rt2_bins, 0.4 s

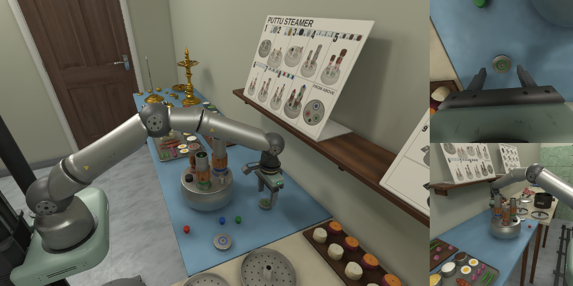R 704 -129 894, 0 0 -100, 0 100 0, 69. Base. Camera 320 -647 1510, 30 80 -52, 93 -37 -4

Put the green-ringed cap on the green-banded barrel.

0 129 129 113 127 129 126 96 128 128 128
